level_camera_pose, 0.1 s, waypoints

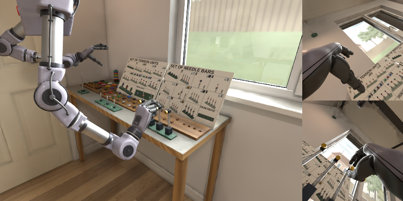R 22 308 711, 71 0 70, -8 -99 9, 20, tips 15 29 124, 22 64 125, 5 64 126, -11 40 66, -27 38 59. L -311 135 1175, 87 37 32, -39 92 1, 96, tips 15 12 123, 26 -105 124, 5 -106 125, -16 -106 122, -40 -102 103. Base. Camera 434, 0 35 94, 100 -1 0
R505577428571500570492401509020t500500500i500500500m500500500r500500500l500500500 L422534544587537532461592501096t500500500i500500500m500500500r500500500l500500500 B500500500

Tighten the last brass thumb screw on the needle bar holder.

R506577427571499571448431551020 L422534544587537532460592501096
